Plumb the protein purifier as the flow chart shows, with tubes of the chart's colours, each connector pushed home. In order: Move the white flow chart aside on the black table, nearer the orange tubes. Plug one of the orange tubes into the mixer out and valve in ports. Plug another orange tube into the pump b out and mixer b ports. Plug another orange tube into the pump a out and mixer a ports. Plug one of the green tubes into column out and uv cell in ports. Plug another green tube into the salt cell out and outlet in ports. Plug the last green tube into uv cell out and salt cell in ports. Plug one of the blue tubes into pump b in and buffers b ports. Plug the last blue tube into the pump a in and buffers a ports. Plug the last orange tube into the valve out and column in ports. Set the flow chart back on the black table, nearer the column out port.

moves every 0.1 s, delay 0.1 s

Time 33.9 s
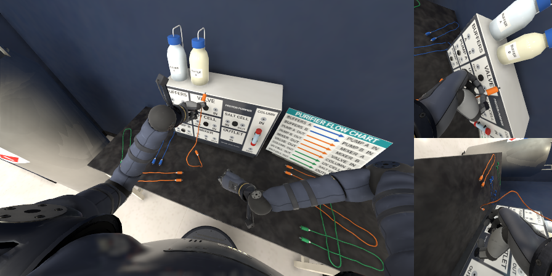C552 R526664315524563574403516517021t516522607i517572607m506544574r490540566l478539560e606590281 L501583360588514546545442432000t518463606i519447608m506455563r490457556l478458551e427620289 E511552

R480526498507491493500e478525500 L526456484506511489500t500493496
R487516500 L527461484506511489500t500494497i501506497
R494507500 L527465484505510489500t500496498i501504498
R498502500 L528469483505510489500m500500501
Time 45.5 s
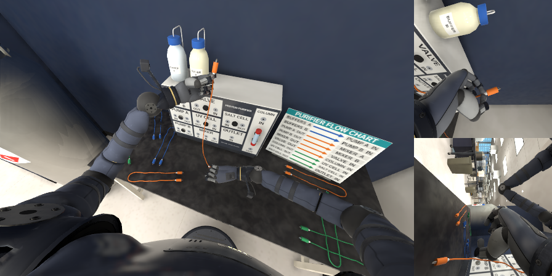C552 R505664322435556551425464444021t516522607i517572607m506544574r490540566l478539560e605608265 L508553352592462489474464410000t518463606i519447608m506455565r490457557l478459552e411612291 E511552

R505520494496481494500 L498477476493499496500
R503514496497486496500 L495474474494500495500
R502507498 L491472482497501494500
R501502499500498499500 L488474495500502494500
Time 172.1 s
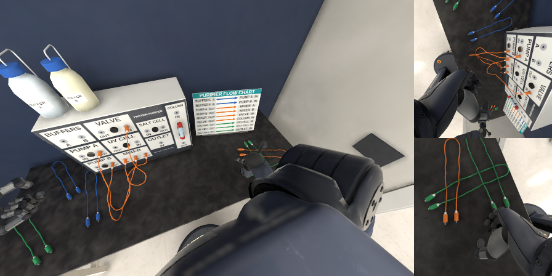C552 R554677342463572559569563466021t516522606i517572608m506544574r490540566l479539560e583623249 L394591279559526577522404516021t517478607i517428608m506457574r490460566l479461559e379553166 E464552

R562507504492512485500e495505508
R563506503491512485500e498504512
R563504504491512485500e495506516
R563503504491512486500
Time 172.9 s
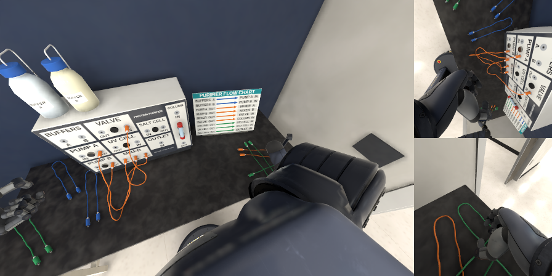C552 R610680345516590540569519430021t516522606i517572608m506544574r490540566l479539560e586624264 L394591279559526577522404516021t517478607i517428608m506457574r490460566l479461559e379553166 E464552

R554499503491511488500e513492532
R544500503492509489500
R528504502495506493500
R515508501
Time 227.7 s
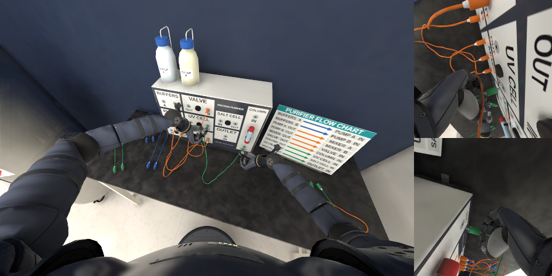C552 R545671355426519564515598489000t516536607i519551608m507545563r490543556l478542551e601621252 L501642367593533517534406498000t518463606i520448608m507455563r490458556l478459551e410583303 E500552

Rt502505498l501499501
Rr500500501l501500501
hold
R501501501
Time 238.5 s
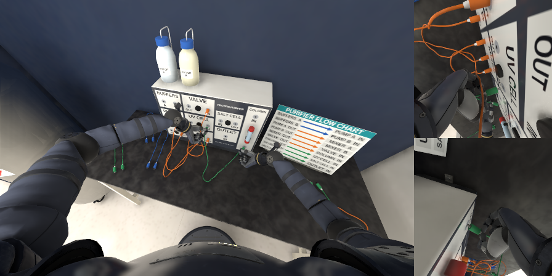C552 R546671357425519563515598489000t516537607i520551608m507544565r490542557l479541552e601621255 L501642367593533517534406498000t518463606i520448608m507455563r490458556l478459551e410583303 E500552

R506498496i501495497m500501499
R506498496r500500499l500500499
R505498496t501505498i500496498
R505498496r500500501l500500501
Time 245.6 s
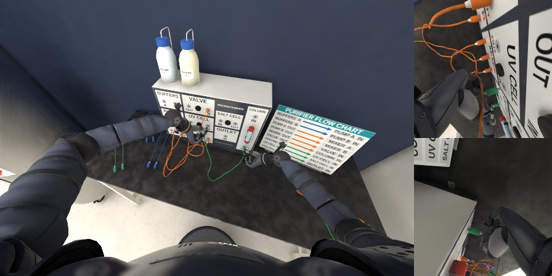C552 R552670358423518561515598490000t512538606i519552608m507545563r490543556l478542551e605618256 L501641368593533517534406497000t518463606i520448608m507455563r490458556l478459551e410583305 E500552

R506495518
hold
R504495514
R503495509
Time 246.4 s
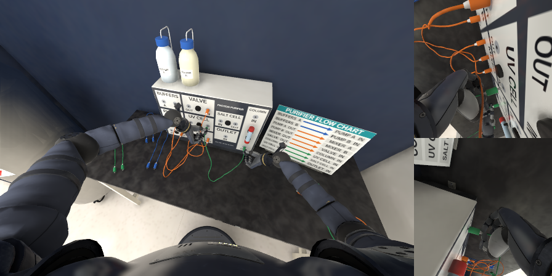C552 R551669356424518562515598491000t513538606i519552608m507545563r490543556l478542551e605618253 L501642367593533517534406498000t518463606i520448608m507455563r490458556l478459551e410583303 E500552

Rt505506498i502493496
R500500499t505504499i501495497
Rt504504498m500500501r500500501l501499501
Rt503505497i499494495
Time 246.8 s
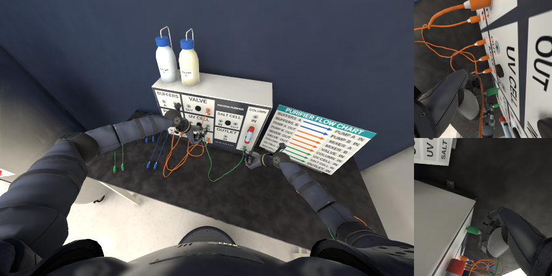C552 R551669356424518562515598491000t515537607i520552609m507545563r490543556l478542551e605618253 L501642367593533517534406498000t518463606i520448608m507455563r490458556l478459551e410583304 E500552

R501499504t503506497i501493496
R504498514t503507497i501492495
R507497523t503508497r499500499
R508495525t504509496i499490493m500500499l500501499
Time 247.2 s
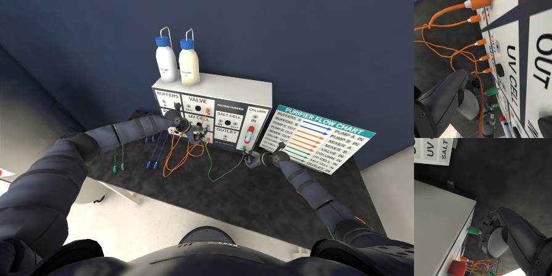C552 R551671358423519561515598489000t515538606i523552609m507545564r490543557l478541552e604619257 L501641368593533517534406497000t518463606i520448608m507455563r490458556l478459551e410583305 E500552

R509492528
hold
R509493522
R508493518i500491495
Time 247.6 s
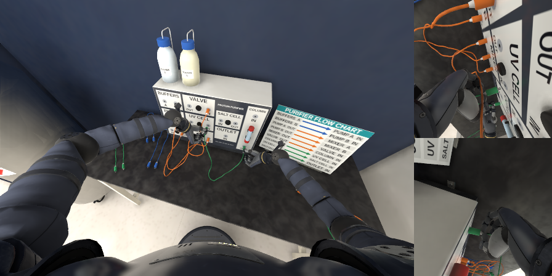C552 R552671360423519561515598489000t513538605i521552608m507545563r489543556l478542551e604619259 L501641368593533517534406497000t518463606i520448608m507455563r490458556l478459551e410583306 E500552

R506494512
R503496504
R499498497
R499499496
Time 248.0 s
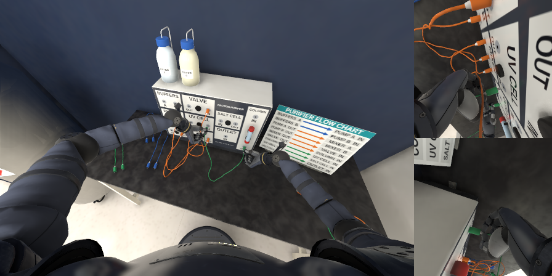C552 R551670357424518563515598491000t513538606i519552608m507545563r489543556l478542551e604619253 L501642367593533517534406498000t518463606i520448608m507455563r490458556l478459551e410583303 E500552

Rt505508497
Rt505505498i501493496
Rt505504499i501495497m500500501
Rr500500501l501499501
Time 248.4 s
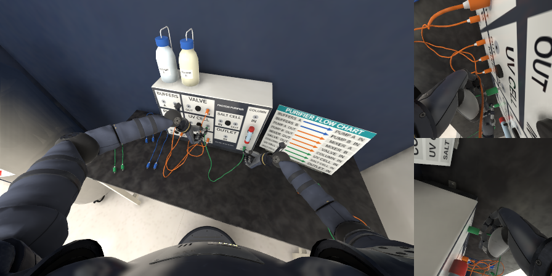C552 R551669357424518562515598491000t514538606i519551608m507545563r489543556l478542551e605619253 L501642367593533517534406498000t518463606i520448608m507455563r490458556l478459551e410583303 E500552

Rm500500502 L502500501
Rr500499502 L503501502
R500500500 L502500503
L501500504
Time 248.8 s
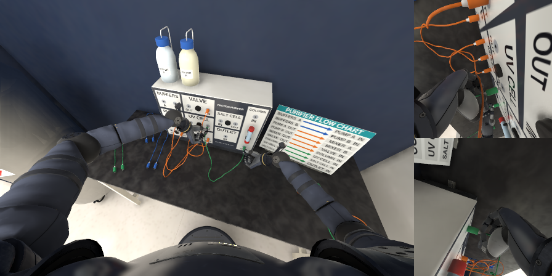C552 R551669356424518562515598491000t516537607i520551608m507545565r490542558l478541552e605619253 L502642368593533517534406498000t518463606i520448608m507455563r490458556l478459551e411583304 E500552

L499499504
L499498505
L500497506
L503498509
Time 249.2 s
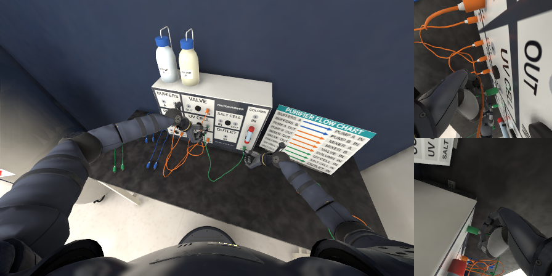C552 R551669356424518562515598491000t516537607i520551609m507545565r490542558l478541552e605619253 L502642369593533517534406498000t517463606i520448608m507455563r490458556l478459551e412583305 E500552

L506497516
L507497520
Rt501505497l500500501 L505495518
Rt501506497i500494496 L502495516502499500500
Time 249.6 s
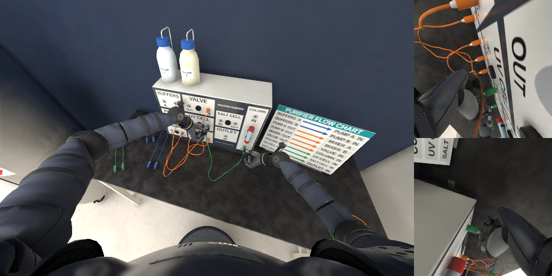C552 R551669358424517562515598491000t518537607i520552609m507545565r490542558l478541552e605619255 L503642373593534516535406499000t516463605i520447607m507455563r490458556l478459551e416584308 E500552

Rt500507496i500493495m500500499r500501499l500501500 L500495513
Rt501507496i501492495r500501498l500501499 L498496508
Rt501506497i501494496m500500498 L496497503
Rt501504497i501495497m499500500 L496499499
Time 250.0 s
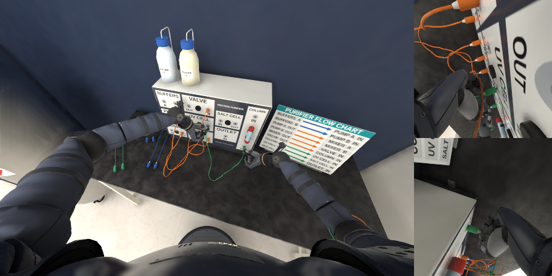C552 R551669357424517562515598491000t517537607i519551608m507545564r490543557l478542552e605619254 L502641371593534518535406498000t516463606i520447608m507455563r490458556l478459551e413583306 E500552

Rr500500501l501499500 L498501499
Rt501505497m500500501l501499501
Rt501507497i501494496l501500500
Ri501493496r500500499
Rt501509496i501492495m500500499 L501499503
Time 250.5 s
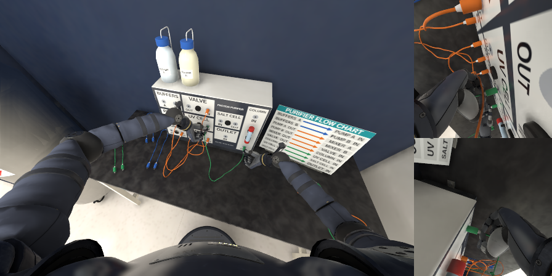C552 R551670356424518562515598491000t517537607i519551608m507545564r490543558l478541552e605619253 L502642370593534517535406497000t517463606i520448608m507455563r490458556l478459551e412583305 E500552

Rt501509495i502491494l500500499 L504498512
L506497519
L505495522
L504494523
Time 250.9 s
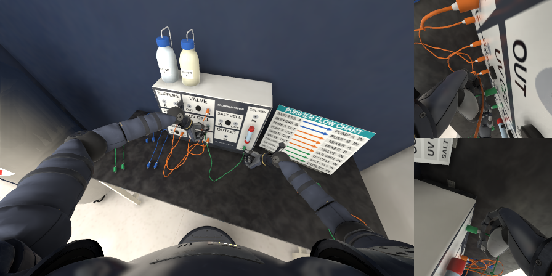C552 R551669358424517563515598491000t517538607i520551608m507545563r490543556l478542551e605619255 L503642373593534516535406498000t516463605i520447607m507455563r490458556l478459551e416584308 E500552

L504496520
R501503502r500501499 L505496518
L504496515
L502497510
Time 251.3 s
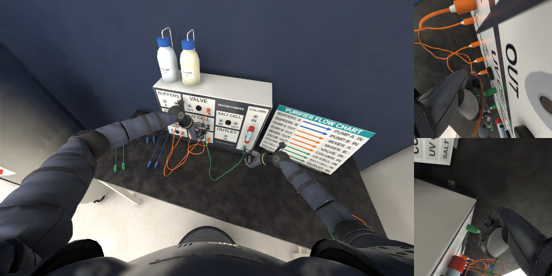C552 R552669358424517562515598491000t517538607i519551608m507545563r490543556l478542551e605619255 L503642374592534517535406498000t516463605i520447607m507455563r490458556l478459551e416583308 E500552

L499498503
R501503502i502492495 L497499498e491496498
Rt501507497i501493496 L498500498e494496499
Rt502508496i502493495
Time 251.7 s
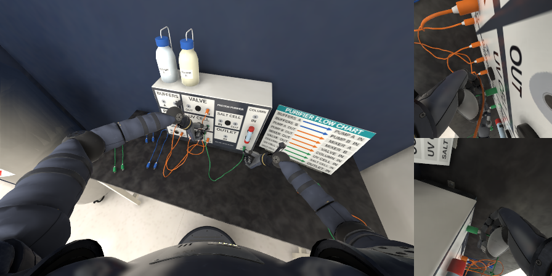C552 R551669356424518562515598491000t517537607i519551608m507545563r490543556l478542551e605619253 L502642371592534518535406497000t517463606i520448608m507455563r490458556l478459551e413582305 E500552

R501499501i502492495 L499499499
R500499502t502509495i502491494 L499500499500500500500
hold
hold
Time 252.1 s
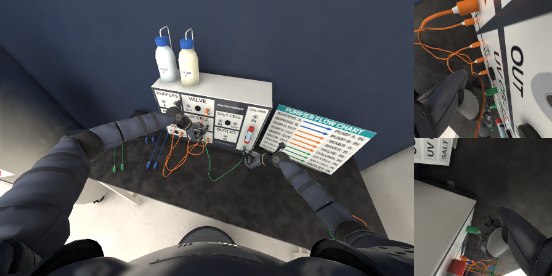C552 R550669356424518562515598491000t517537607i519551608m507545563r490543556l478542551e604619253 L502641371593533518534406497000t517463606i520448608m507455563r490458556l478459551e412582305 E500552

E496500
R501499501 L500499499 E476500
E446500
E419500
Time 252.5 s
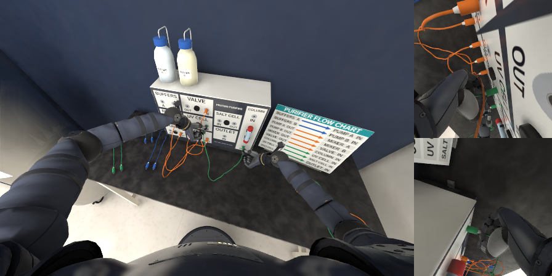C552 R544669358421518558516598491000t517537607i519551608m507545563r490543556l478542551e603619258 L495641371592533522535406499000t517463606i520448608m507455563r490458556l478459551e409582301 E497552

E409500
E422500
E451500
hold
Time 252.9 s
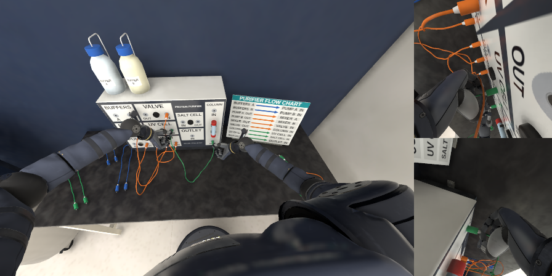C552 R498669365406518528518598497000t517537607i519551608m507545563r490543556l478542551e588619291 L447641360578533552533406511000t517463606i520448608m507455563r490458556l478459551e390582264 E477552

hold
hold
hold
hold
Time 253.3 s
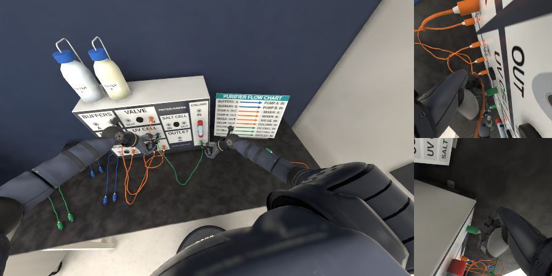C552 R491669365404518523518598498000t517537607i519551608m507545563r490543556l478542551e585619295 L440641357576533556532406513000t517463606i520448608m507455563r490458556l478459551e389582259 E474552

hold
R501499501t502508496i502493495 L499500498r500499500
Rt501501499i500501497m500500502r500499502l500499501 Lt501499500i500500498m500501504r500500502l500500501
R502499501t500491500i498514500m500499505r500499504l501498505 L498499498t500508502i498488500m500502507r500501504l501501503
R504499500t500485500i498520500m500499510r500497509l501498508 L497498497t499512499i497481500m500501506r500501505l500502505
R512498497t500485501i498518500 L494497495t499515500i497482500m500501508r500501504
R521496495t500491501i499509500m500500506 L491496492t499513500i498490500m500500506
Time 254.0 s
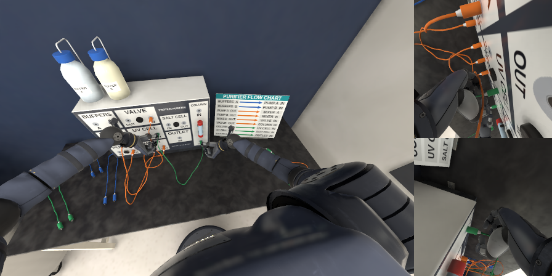C552 R494669365404518523518598498017t517525607i517569608m507543572r490540564l479539558e587618295 L439641356576534556532406513016t517475606i517431608m507457570r490459561l478460556e388582257 E474552

R536495493501499499500t500497500r500500502l500500502e531484492 L491496484t500509500i499497500r500500502l501500502
R549495492503498497500e539477490 L495496476t500502500r500500502
R560497495507497492500e541471489 L504499468500500498500t500499499i500501499r500501504l501500503
R565499499511496487500e539468490 L512501462500499496500t500495499i501504499m500500499r500501502l500500501
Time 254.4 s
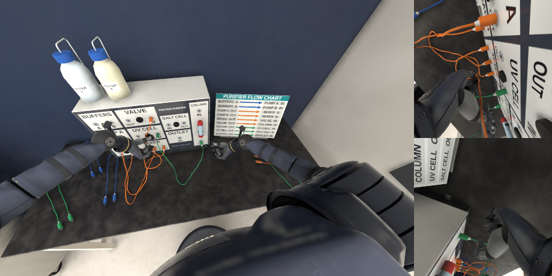C552 R513668362405522522524597504021t517522607i517572608m507543574r490540566l478539560e601609291 L437640347576533556531406512024t516481607i517428608m507457574r490459564l479461558e382581250 E474552

R566502503514495484500e536466492 L516502460500499493500t500492499i501507498m500500497r500500498l500500498
R565505505515495482500 L513498461500498492500t500492499i501507498r500500497
R565507506515496480500 L495482463500498495500t500501501i499497501m500500501r500500501l500500501
R565507505516496478500 L476464464501498499500i499494502r500500502l500500502
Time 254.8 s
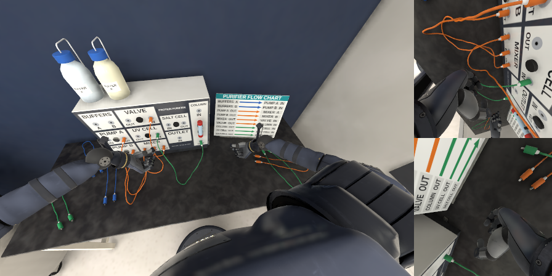C552 R542670364412542522547584526021t517522607i517572608m507543574r490540566l478539560e615595288 L441637330577526559523403513014t516474606i518434606m507457572r490460563l478461557e375580236 E474552

R564507504516496477500 L465455466501498501500r500500502
R563507504515496476500 L463453467501498501500r500500501l501500501
R564507504514496475500 L463453468501499501500r500500501
R564507504513496474500 L463453469501499501500
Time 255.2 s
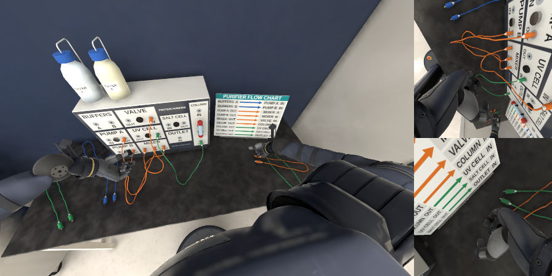C552 R570674367429564528569555547021t517522607i517572608m507543574r490540566l478539560e621587283 L426617316574526562524404513021t516478607i517428608m507457574r490460566l479461559e368568215 E474552

R564507504513497474500e504504478 L463453469502499501500
R562507504512497474500 L465455469
R554508503511497474500 L468461472501499500500
R543510502510497476500 L473467477501499500500
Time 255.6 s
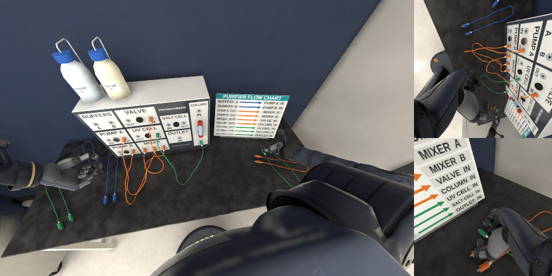C552 R597677369455581538579517558021t517522607i517572608m507543574r490540566l478539560e622590274 L411599303572526564525404511021t516478607i517428608m507457574r490460566l479461559e367559196 E474552

R525514501507498483500 L480476483
R510515501503499491500 L486483489500500501500
R502511500 L492491495
R500505500 L497497499500500500500
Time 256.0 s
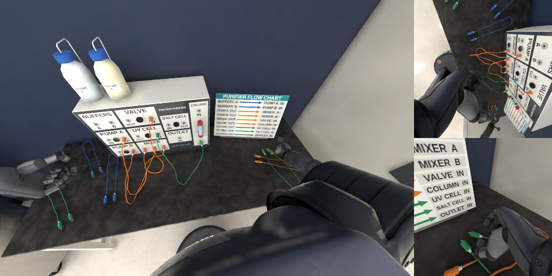C552 R604682369467585541579501561021t517522607i517572608m507543574r490540566l478539560e618598269 L404591297572527564526404511021t516478607i517428608m507457574r490460566l479461559e369556189 E474552

R500501500501501500500
hold
hold
R500504501t500505500i500496500
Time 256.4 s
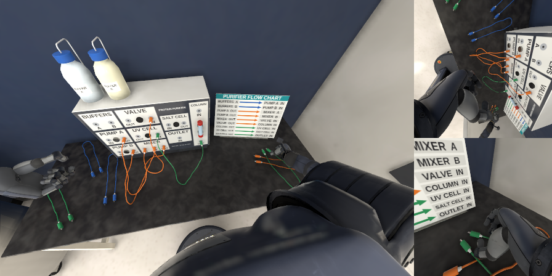C552 R604683369468585542579500561021t517522607i517572608m507543574r490540566l478539560e617599269 L404591297572526565525404511021t516478607i517428608m507457574r490460566l479461559e369556189 E474552

R501509503i500495500
R502514504i501495500
R502517503i501495500e492510506
R501518501t501501500i501495500
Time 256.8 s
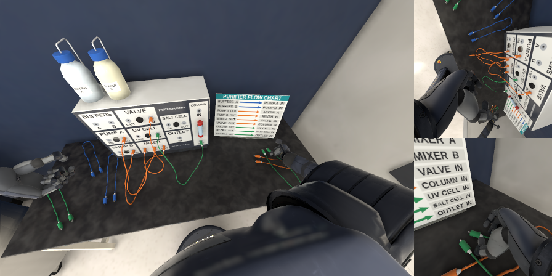C552 R605688370468585542579500561013t517526607i518566608m507543574r490540566l478539560e615603270 L404591297572526565525404511021t516478607i517428608m507457574r490460566l479461559e369556188 E474552

R501516501t500502500i500495500
R501513500t500503500i500495500
R500509500t500504500i500495500
R500504500t501504500i501495500
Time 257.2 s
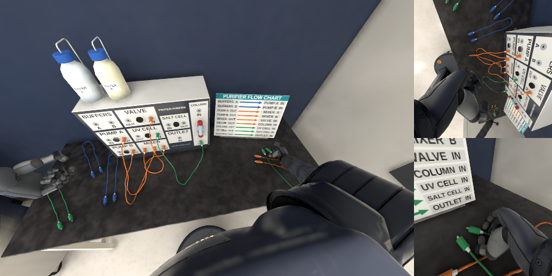C552 R605693371467584543579500561007t518529607i518560608m507543574r490540566l478539560e611607271 L404591297572526565525404511021t516478607i517428608m507457574r490460566l479461559e369556189 E474552

Rt500504500i501495500
Rt499504500i500495500
Rt499504500i500495500
Rt499504500i501495500
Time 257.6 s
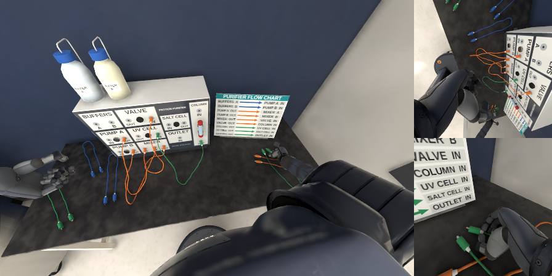C552 R605693371468584543579500561001t518533607i519554608m507543574r490540566l479539560e611607271 L404591297572526565525404511021t516478607i517428608m507457574r490460566l479461559e369556189 E474552

Rt499501499i500499499
R500500499t500504498i501496498m500500498r500500499l500500498
R500496499t500507496i501493496m500500497r500500497l501500497 L501500501
R500490500t500507497m500500497
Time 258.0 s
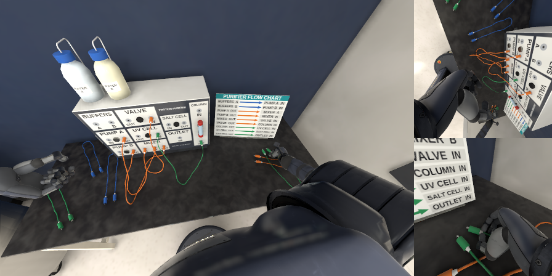C552 R605693371468585542579500561000t518535606i519552608m507544572r490540565l479539558e612606271 L404591297572526565525404511021t516478607i517428608m507457574r490460566l479461559e369556188 E474552

R500487500t500504498i501496498m500500497r500500497l501501497
R500490500m500500497r500500497
Rm500500497l500500498
Rm500500497r500500497l500500498
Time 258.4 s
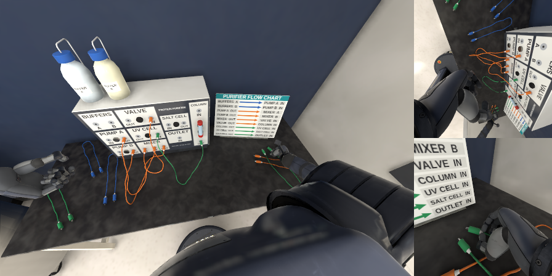C552 R605689371468585542580500561000t518535606i520552608m507544569r490540561l479540555e614604271 L404591297572526565525404511021t516478607i517428608m507457574r490460566l479461559e369556189 E474552

Rt500504499m500500497r500501498
R500498500
R500489500m500501498r500501499l500501499
R500478500
